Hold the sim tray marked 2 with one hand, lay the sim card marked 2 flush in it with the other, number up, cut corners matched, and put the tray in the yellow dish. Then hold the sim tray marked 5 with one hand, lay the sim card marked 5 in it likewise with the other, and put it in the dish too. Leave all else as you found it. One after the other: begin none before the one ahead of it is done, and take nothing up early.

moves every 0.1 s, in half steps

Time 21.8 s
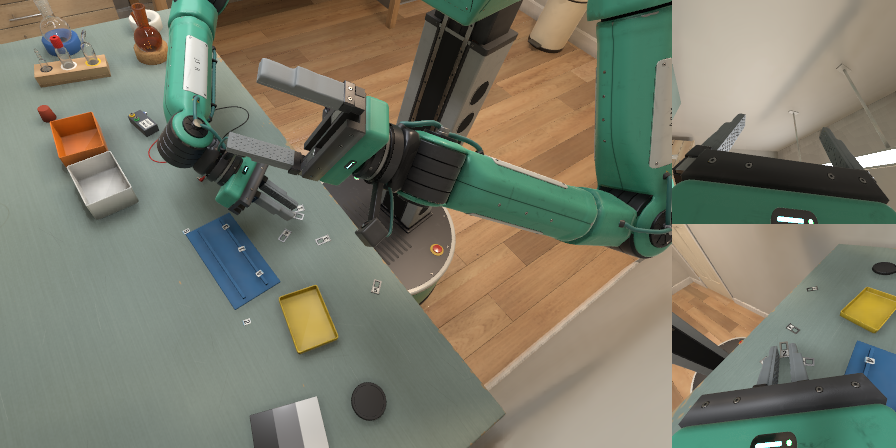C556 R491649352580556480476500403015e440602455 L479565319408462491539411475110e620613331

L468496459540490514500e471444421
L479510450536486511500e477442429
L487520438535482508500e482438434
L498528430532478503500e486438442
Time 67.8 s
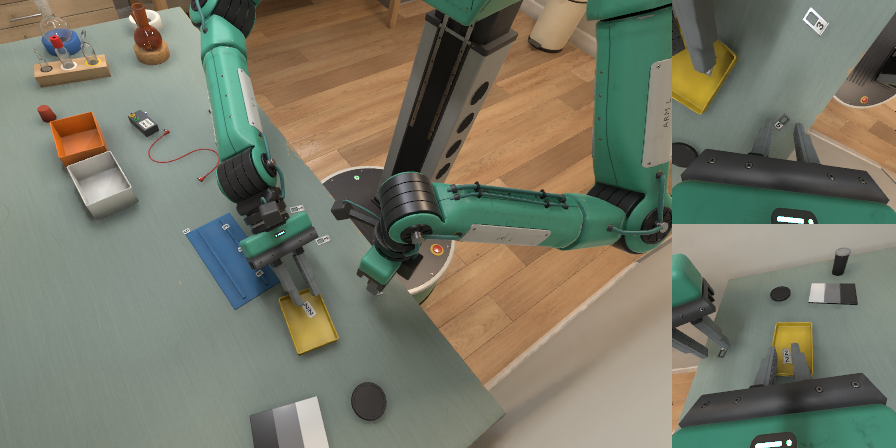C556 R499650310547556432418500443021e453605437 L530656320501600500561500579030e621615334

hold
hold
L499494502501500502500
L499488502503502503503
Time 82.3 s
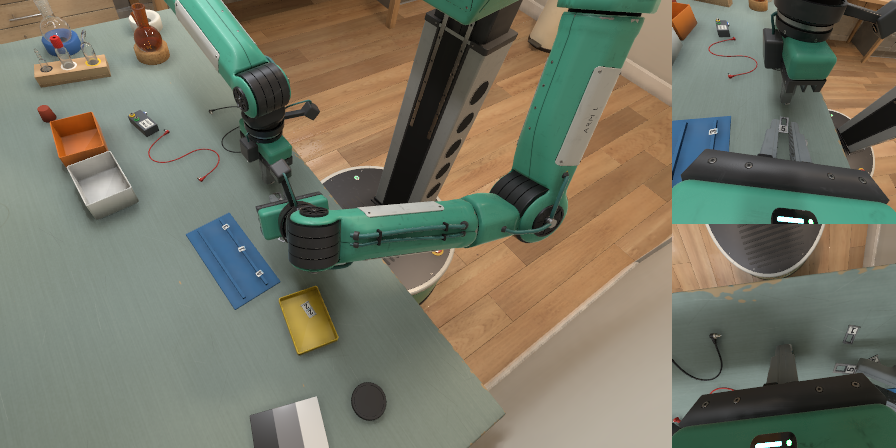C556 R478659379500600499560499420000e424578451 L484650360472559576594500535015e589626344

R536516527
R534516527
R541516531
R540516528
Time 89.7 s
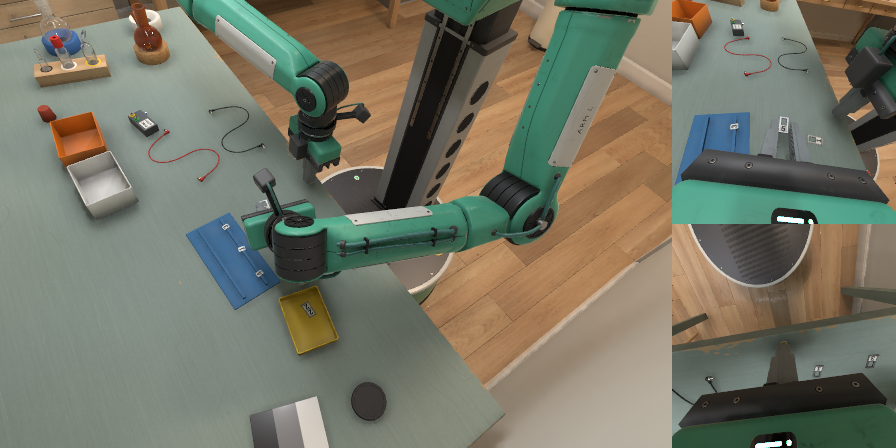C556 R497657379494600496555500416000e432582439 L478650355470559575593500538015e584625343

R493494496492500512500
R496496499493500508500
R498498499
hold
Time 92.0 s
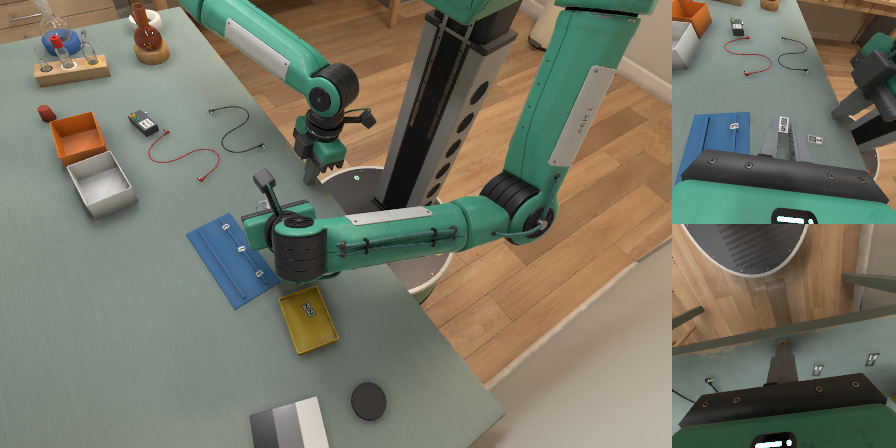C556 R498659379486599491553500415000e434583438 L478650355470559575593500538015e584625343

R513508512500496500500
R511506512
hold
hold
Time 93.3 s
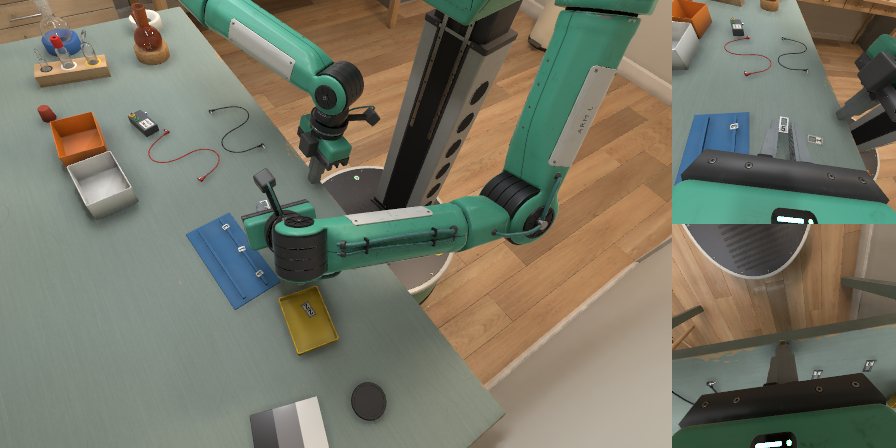C556 R500659380487599491555500416000e434584437 L478650355470559575593500538015e584625343

hold
hold
hold
hold
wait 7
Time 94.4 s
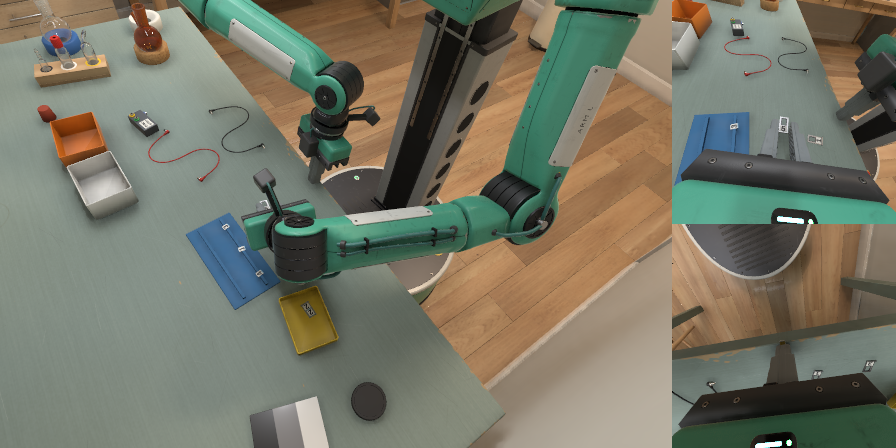C556 R500659380487599491555500416000e434584437 L478650355470559575593500538015e584625343

hold
hold
hold
hold
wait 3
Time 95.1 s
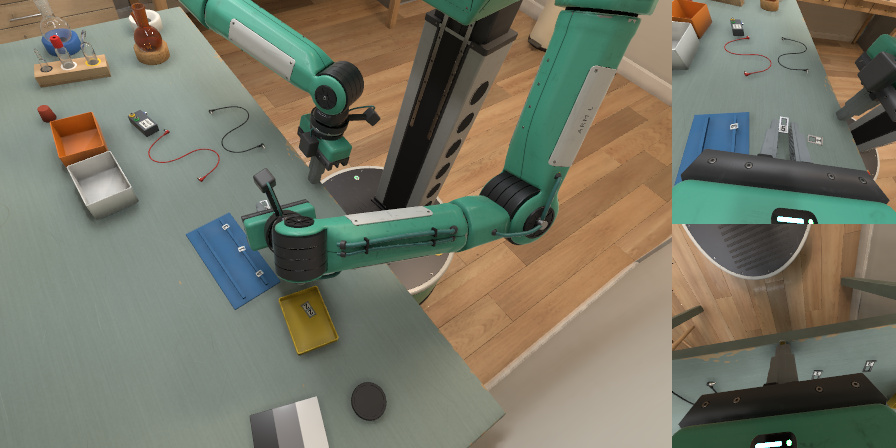C556 R500659380487599491555500416000e434584437 L478650355470559575593500538015e584625343

hold
hold
hold
hold
hold
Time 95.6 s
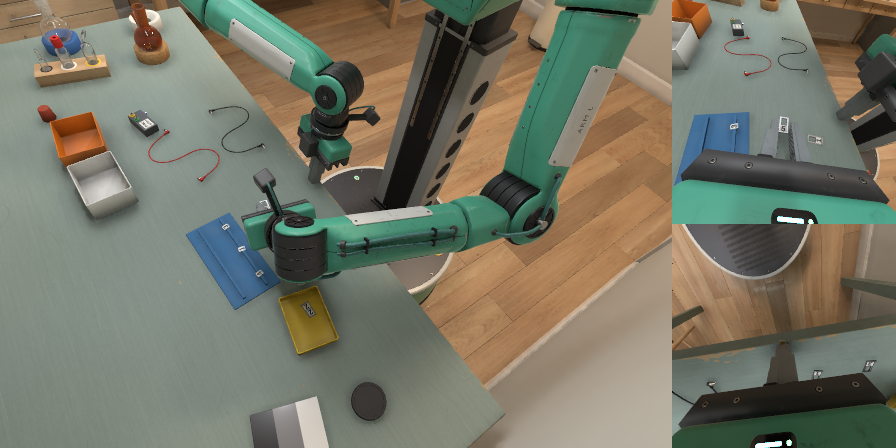C556 R500659380487599491555500416000e434584437 L478650355470559575593500538015e584625343

hold
hold
hold
hold
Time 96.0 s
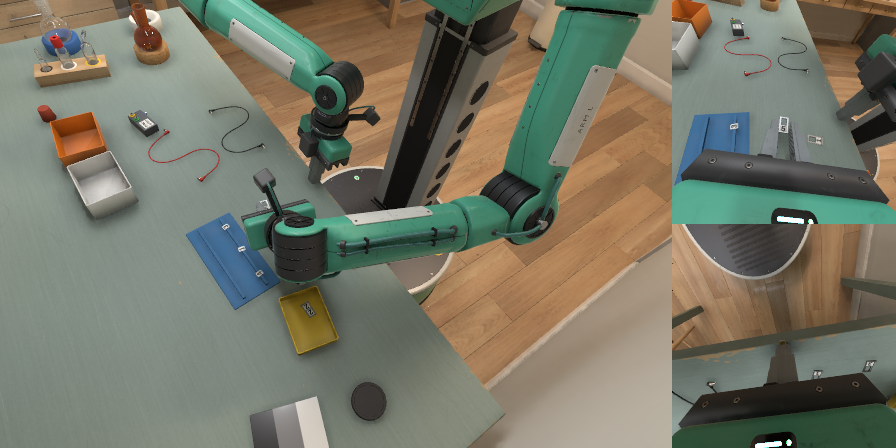C556 R500659380487599491555500416000e434584437 L478650355470559575593500538015e584625343

hold
hold
hold
hold
hold
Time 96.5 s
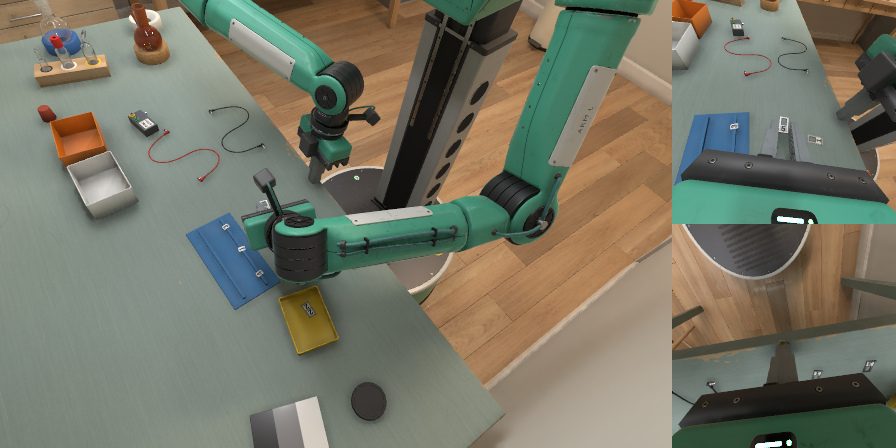C556 R500659380487599491555500416000e434584437 L478650355470559575593500538015e584625343

R499504504
R499500504
R499496504
R499492502
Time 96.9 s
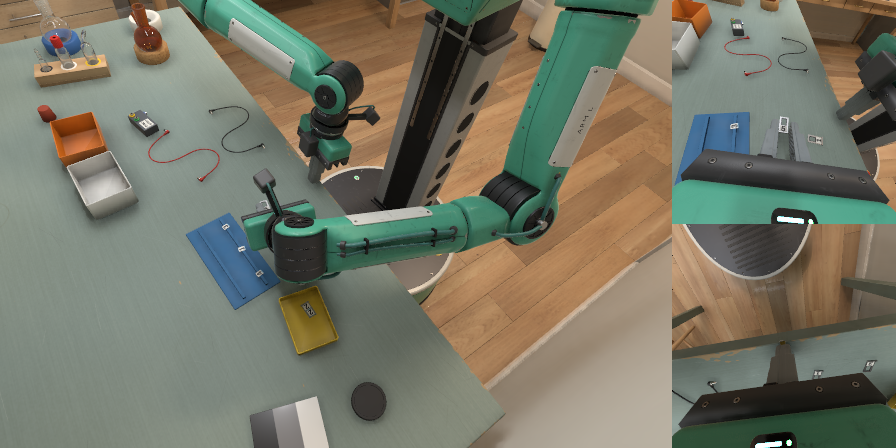C556 R500658380487599491555500416000e434584437 L478650355470559575593500538015e584625343

R501488502500500500516
R508490507501500498500
R514494510503500497500
R519498512503500497500
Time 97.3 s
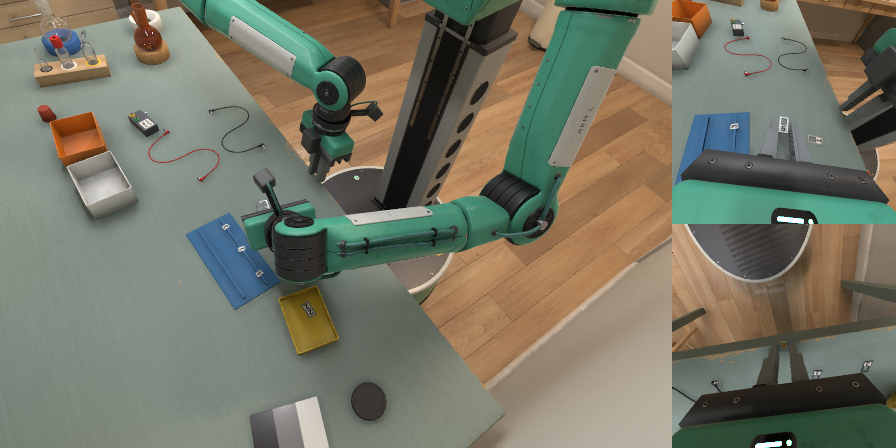C556 R502657381488599493555500416016e434583437 L478650355470559575593500538015e584625343

R521500513503500497500
R519504514501500496500
R516506511501500496500
R510510507
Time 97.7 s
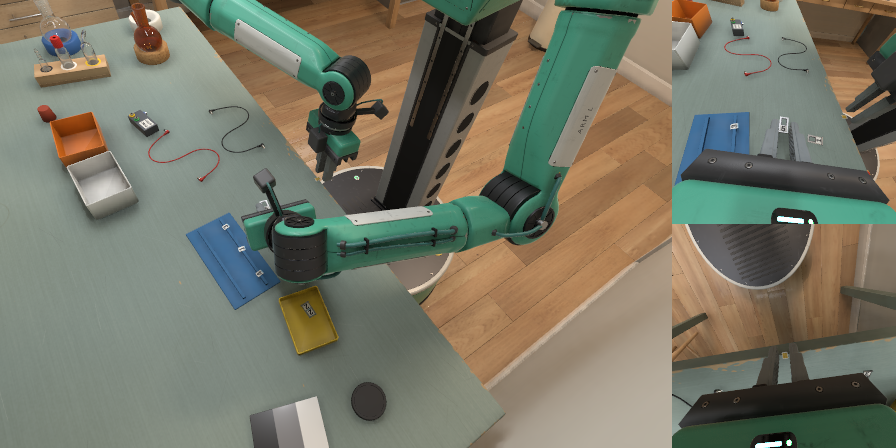C556 R506658383491599494555500416016e435585437 L478650355470559575593500538015e584625343

R503512503
R499510502
R499506502
hold
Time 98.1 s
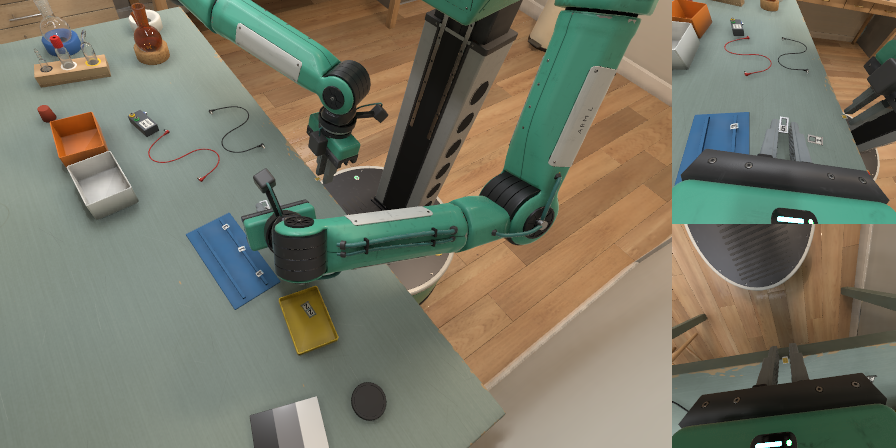C556 R506660384491599494555500416016e436586437 L478650355470559575593500538015e584625343

hold
R500498500
hold
hold
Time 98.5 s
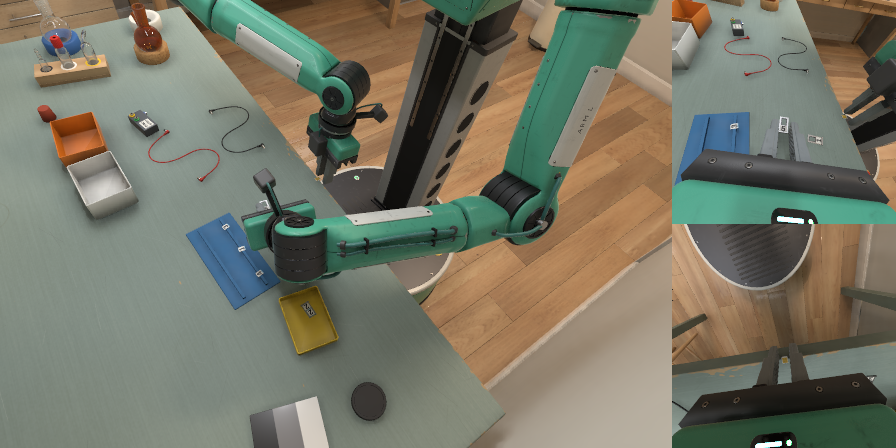C556 R506660383491599494555500416016e436586437 L478650355470559575593500538015e584625343

hold
hold
hold
hold
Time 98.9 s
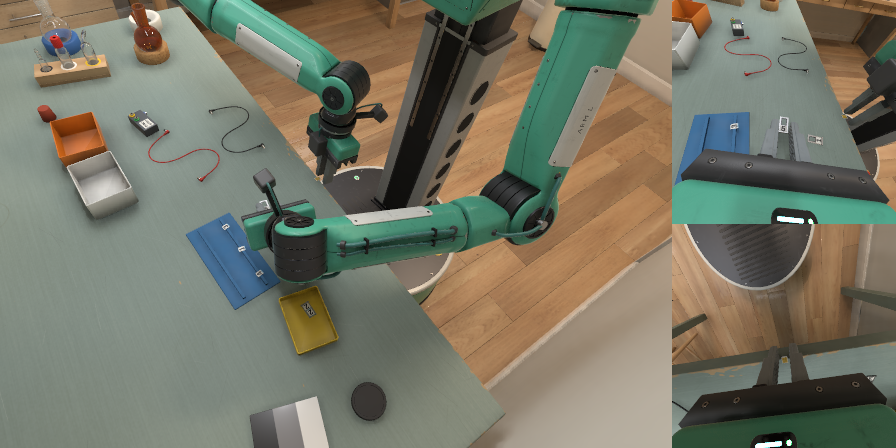C556 R506660383491599494555500416016e436586437 L478650355470559575593500538015e584625343

hold
hold
hold
hold
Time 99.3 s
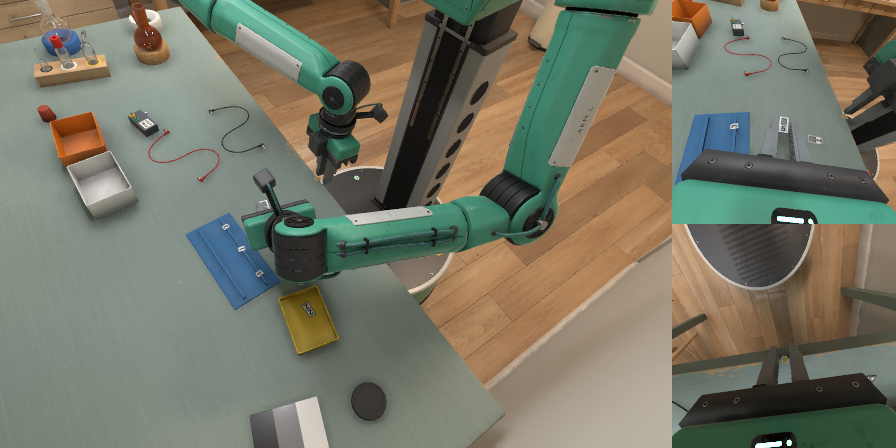C556 R506660383491599494555500416016e436586437 L478650355470559575593500538015e584625343

hold
hold
hold
hold
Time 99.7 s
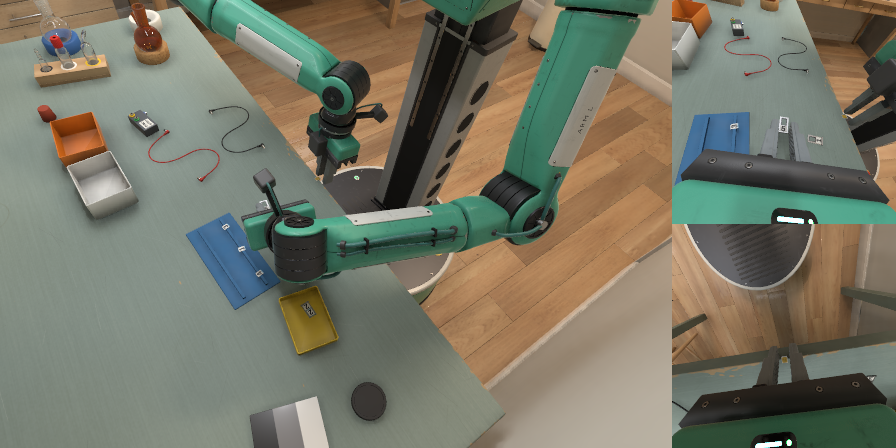C556 R506660383491599494555500416016e436586437 L478650355470559575593500538015e584625343

hold
hold
hold
hold
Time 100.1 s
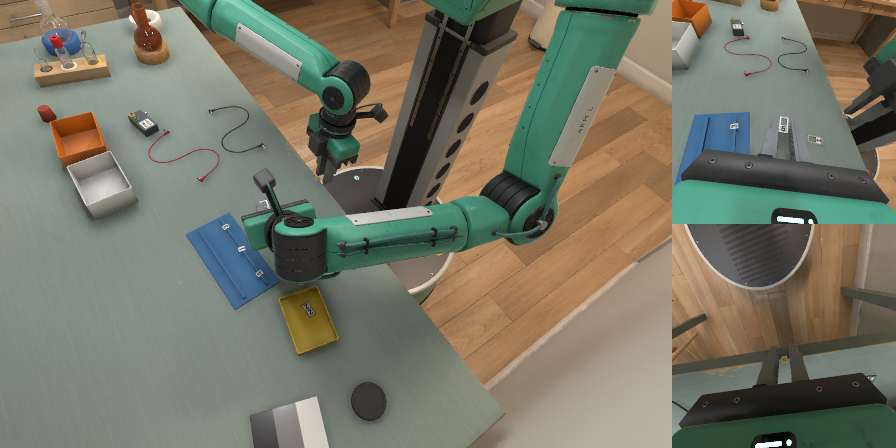C556 R506660383491599494555500416016e436586437 L478650355470559575593500538015e584625343

hold
hold
hold
hold
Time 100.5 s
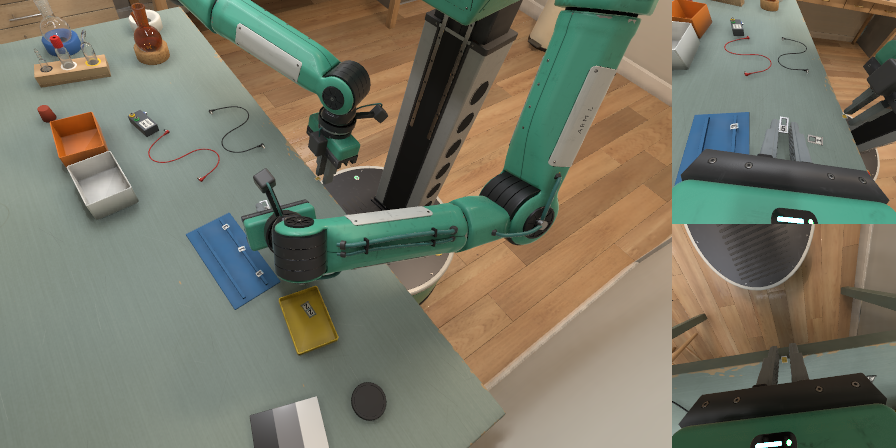C556 R506660383491599494555500416016e436586437 L478650355470559575593500538015e584625343

hold
hold
hold
hold
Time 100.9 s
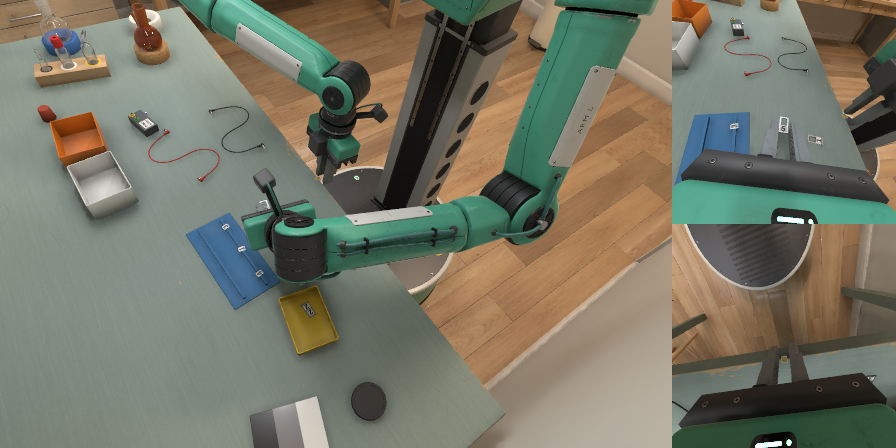C556 R506660383491599494555500416016e436586437 L478650355470559575593500538015e584625343

hold
hold
hold
hold
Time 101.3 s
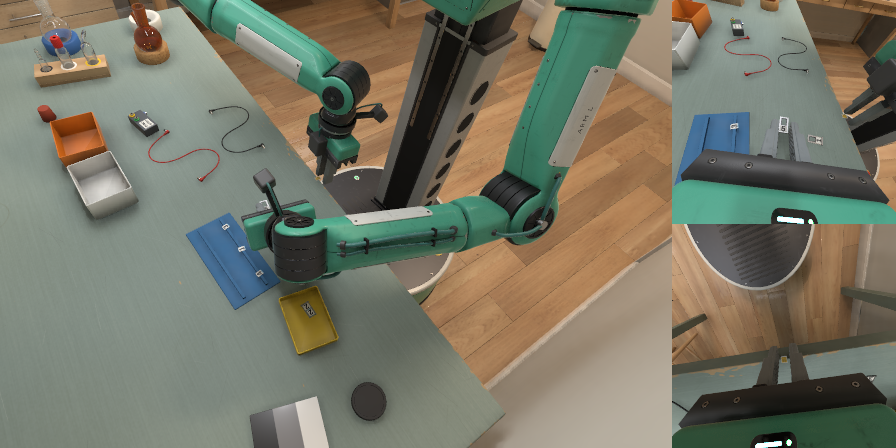C556 R506660383491599494555500416016e436586437 L478650355470559575593500538015e584625343

hold
hold
hold
hold
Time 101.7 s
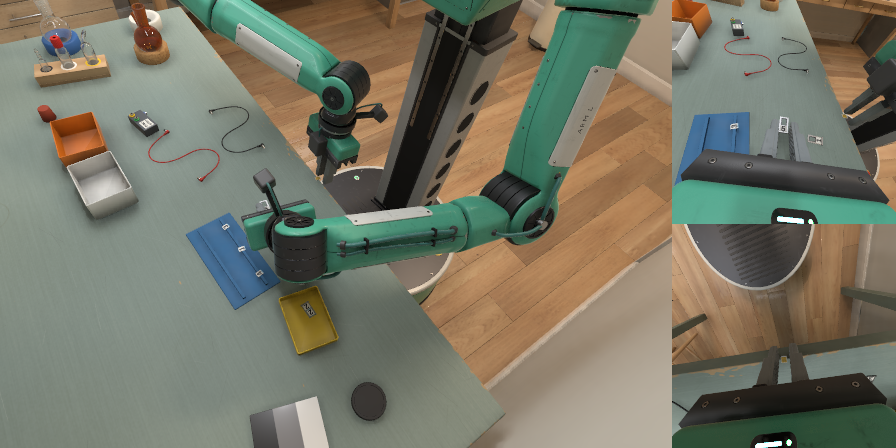C556 R506660383491599494555500416016e436586437 L478650355470559575593500538015e584625343

hold
hold
R501500502496500505500
R501500502492500512500
